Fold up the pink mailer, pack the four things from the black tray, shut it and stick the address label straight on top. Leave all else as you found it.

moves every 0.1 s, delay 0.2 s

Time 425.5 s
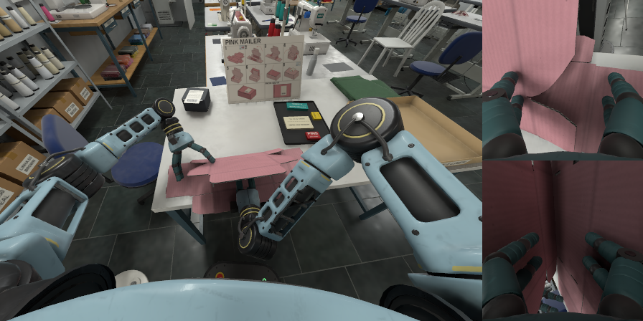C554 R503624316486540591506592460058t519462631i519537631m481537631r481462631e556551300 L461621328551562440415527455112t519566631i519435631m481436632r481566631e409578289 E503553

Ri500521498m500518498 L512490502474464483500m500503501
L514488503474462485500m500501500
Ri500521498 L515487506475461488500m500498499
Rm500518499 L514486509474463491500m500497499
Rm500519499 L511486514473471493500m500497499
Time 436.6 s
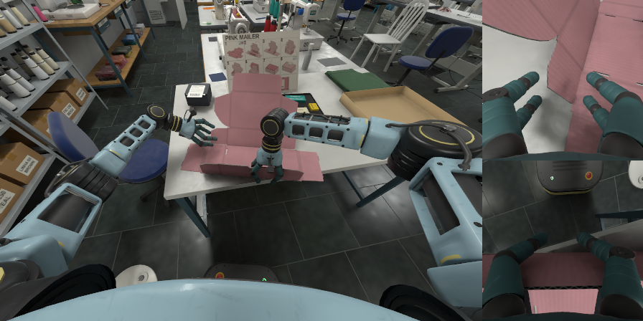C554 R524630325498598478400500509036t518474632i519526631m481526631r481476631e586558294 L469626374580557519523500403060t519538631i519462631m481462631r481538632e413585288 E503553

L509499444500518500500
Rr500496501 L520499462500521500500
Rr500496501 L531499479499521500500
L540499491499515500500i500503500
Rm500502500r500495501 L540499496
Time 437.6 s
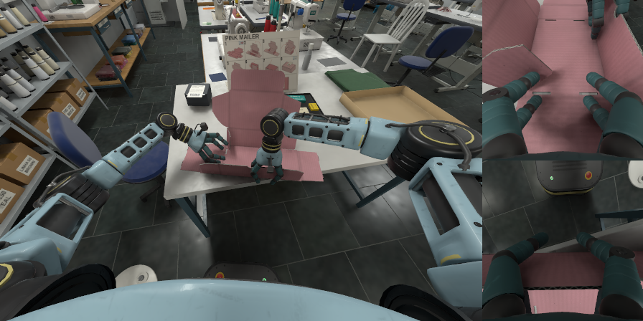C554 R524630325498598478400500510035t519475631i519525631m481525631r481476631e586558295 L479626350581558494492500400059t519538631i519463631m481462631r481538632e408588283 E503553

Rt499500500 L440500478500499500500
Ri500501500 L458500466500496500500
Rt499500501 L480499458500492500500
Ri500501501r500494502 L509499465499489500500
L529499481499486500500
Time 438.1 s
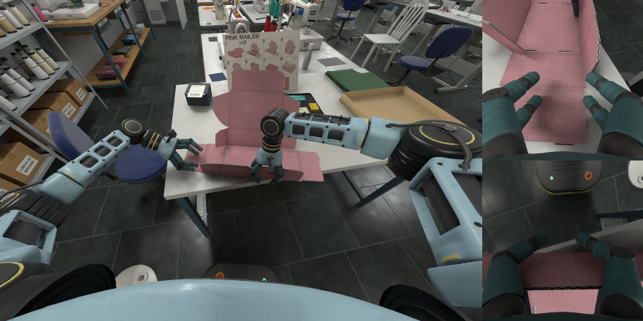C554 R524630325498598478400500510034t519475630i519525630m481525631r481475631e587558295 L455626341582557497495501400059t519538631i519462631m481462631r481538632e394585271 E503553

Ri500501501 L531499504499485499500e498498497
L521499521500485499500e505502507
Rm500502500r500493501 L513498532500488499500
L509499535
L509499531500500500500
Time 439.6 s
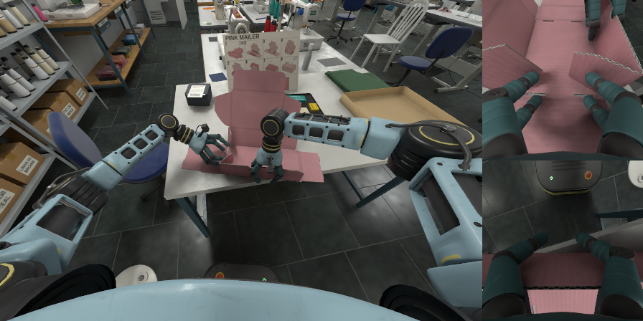C554 R524630325497598478401500510034t519475631i519525631m481525631r481474631e587558295 L484626349582557493492500400058t518536631i519462631m481462631r481538632e408589282 E503553

Rt499500500 L466499504
L449496507t500502500i500499500e483490494
L447490508500499498500e483488495
L459481514498499492500
Rt500500501i500501501m500502500 L474473522496499485500
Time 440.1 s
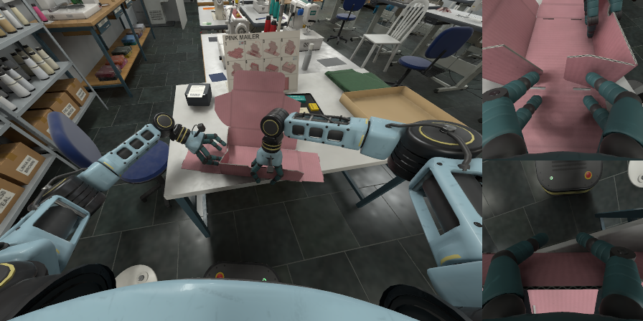C554 R524630325498598479401500510034t518475630i519525630m481526631r481475631e587558295 L477625349582557494492500400059t518538631i519462631m481462631r481538632e407588281 E503553

L490468529494499479500
L501467532493499475500
Rr500493501 L508466532494496474500
L510467530495493476500
L508476521497494483500
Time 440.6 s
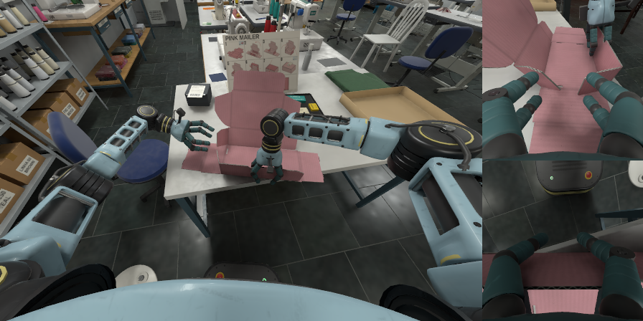C554 R524630325498598479401500510035t518474631i519526631m481526631r481475631e587558295 L468615358592538492493496400060t518538631i519462631m481462631r481538632e411585287 E503553

L505487511498496491500
hold
hold
hold
L514500497500502500500
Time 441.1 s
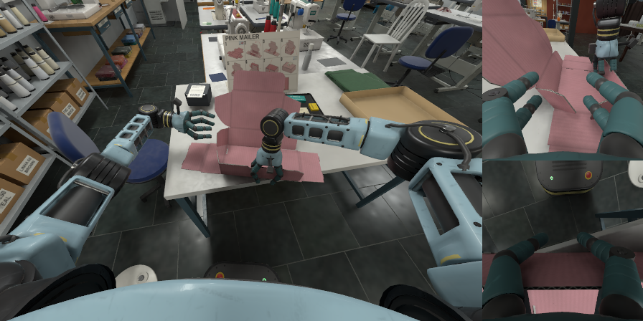C554 R524630325498598478401500510036t518474631i519526631m481526631r481475631e587558295 L470606367599516497498492400060t518538631i519462631m481462631r481538632e421582293 E503553

Ri500499500 L527500496500503499500
L537501494500504499500
Rr500492502 L539501493500504499500
Rt501500499m500501501 L538502493500504499500
L535503493499504499500
L525506492
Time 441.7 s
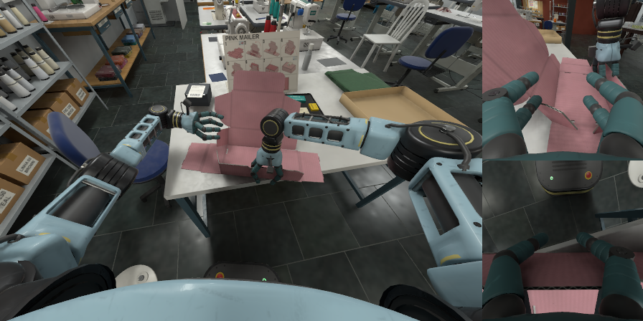C554 R524630325498598478401500510035t518474631i519526631m481526631r481475631e587558295 L480606366599515493494492401060t518538631i519462631m481462631r481538632e425584294 E503553

L514509490500502500500
Ri500500499 L505508487
L500505485
Rt499499500 L499501484e480512487
L499500483
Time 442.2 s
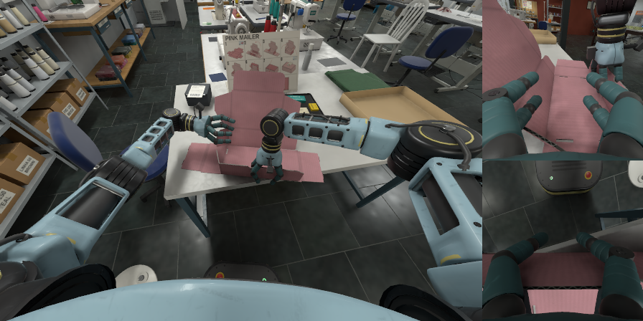C554 R524630325498598479401500510035t519475630i519525631m481525631r481474631e586558295 L490609363598514489490492401060t518538631i519462631m481462631r481538632e429586294 E503553

Rr500492501 L499500483
L498501484
Rt500500501 L498502484
Ri500501501 L499503484499500498500
L499503485502498493500
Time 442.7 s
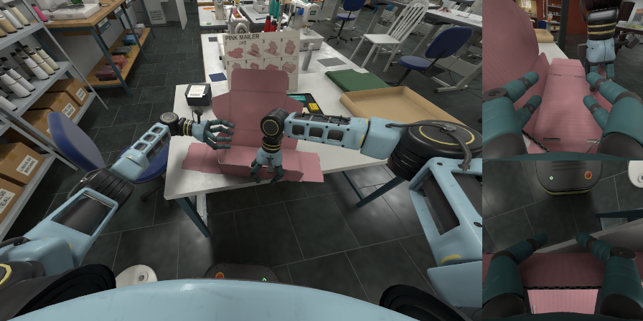C554 R524630325497598479401500510035t518474631i519525630m481525631r481474631e587558295 L489609356598515489490492401060t518538631i519462631m481462631r481538632e420591288 E503553

Rt500501500m500502500 L499503487505496488500
Rr500493501 L501502489505497484500
L503501491503500484500
L506501493501502486500
L508500495500503489500
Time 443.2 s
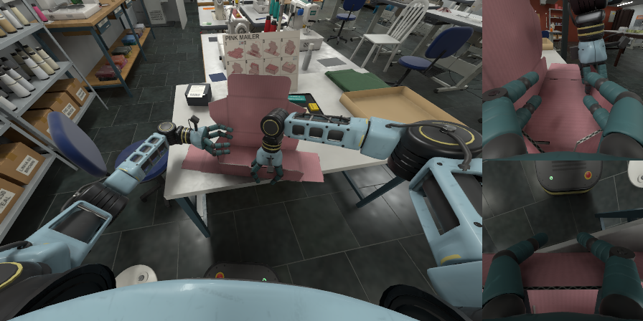C554 R524630325497598479401500510036t518474631i519526631m481526631r481474631e587558295 L489610351600505492492498400060t518538631i519462631m481462631r481538632e417597281 E503553

L511501496499502492500m500501500r500500499
L513501497
L513502497
Rr500493502 L512502498r500502500
hold
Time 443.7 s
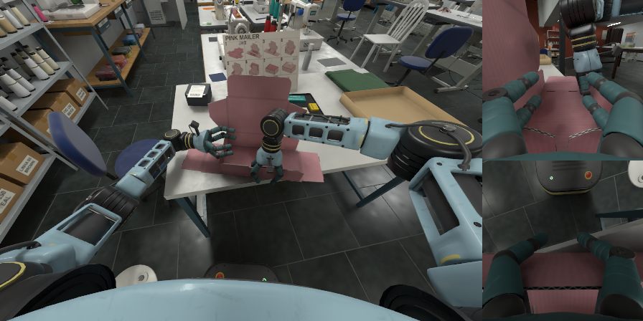C554 R524630325498598479401500510035t518474631i519526631m481526631r481474631e587558295 L492609349599490490490500401060t518538631i519462631m481462631r481536631e422600281 E503553

L505502498r500503500
Rt501500500
hold
Ri500499500
Lr500501500
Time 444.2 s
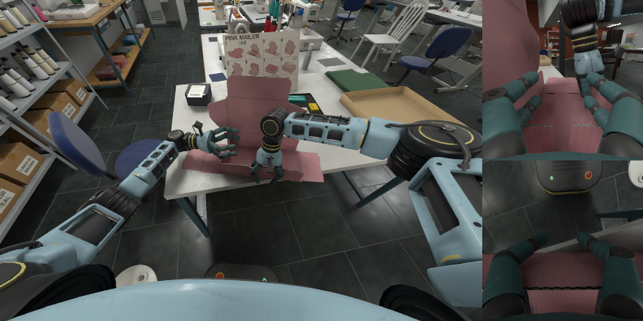C554 R524630325498598478401500510035t518474631i519526631m481526631r481474631e587558295 L494609349599490490490500401060t518538631i519462631m481462631r481538631e423600281 E503553

R502492501t500487499i500512499m500514500r500480500
R503471506t499475499i500525498m500527499r500467498 L501503499
R506451511499503501500t499473498i500527497m500529498r500467496
R511441515498509503500t499479498i500522498m500515499r500486498
R519449516495518507500t500492499i500505500m500502500r500503500 Lm500500501
R529463516493528512500t500504501m500495501r500510502e530494485 L501503499r500499500
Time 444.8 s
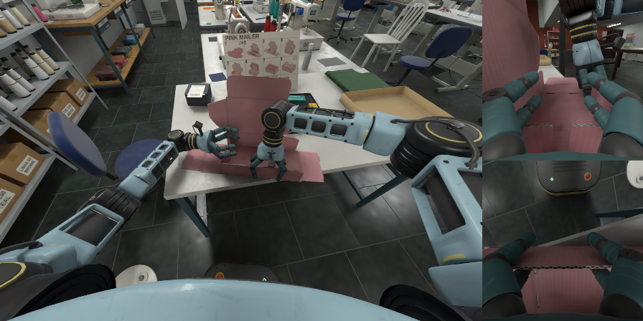C554 R524625326497598478401500510065t519458631i519539631m481541631r481454632e587555294 L494609349599490490490500401060t518538631i519462631m481462631r481539631e423600281 E503553

R536477514491535515500t500508502i500494502e538501480
R540485513490540516500t500508501i500495501e542504474
R541491512490541517500 Lm500500499
R541494514490541517500r500501500
R542498517490541517500
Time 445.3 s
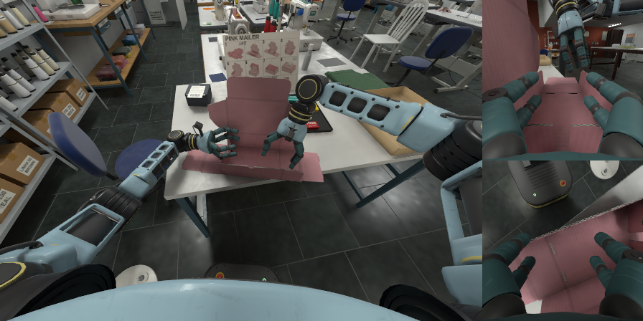C554 R535608333472593475413487548080t518452631i519548631m481547631r481453631e599553288 L494610349599490490490500401060t518538631i519462631m481462632r481539631e423600281 E503553

R542502520490541517500
R542506522490541517500 Lr500499500
R542508522491541517500 Lm500499500
R540513523491541517500e518510475
R535521523491541517500
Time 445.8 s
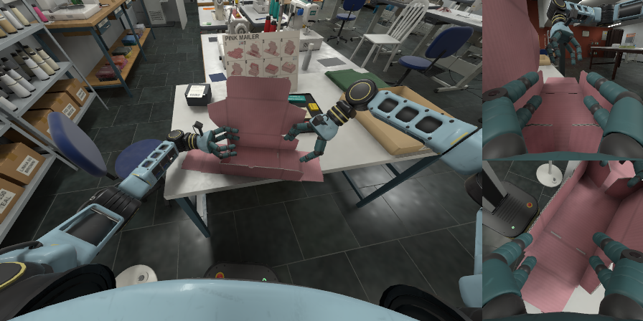C554 R551606341439578489461482590076t518454631i519546631m481546631r481454631e613558276 L494609349599490490490500401060t518538631i519462631m481462631r481539631e423600281 E503553

R528533523491541516500 Lr500498500
R520546522491541516500
R508547521492534513500 L500503499
R492537520495522509500
R476523514
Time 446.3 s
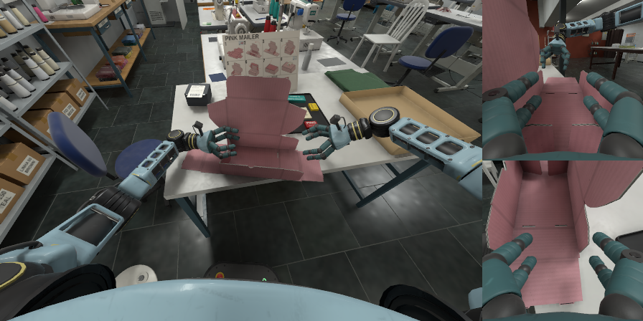C554 R564616352424562521522494597076t518454631i519546631m481546631r481454631e619564267 L494609349599490490490500401060t518538631i519462631m481462631r481538631e422600281 E503553

R465511506
R466504492501499499500e498500503
R476501476501494499500e505495494 Lr500499501
R485500469501489500500
R486500471500484500500
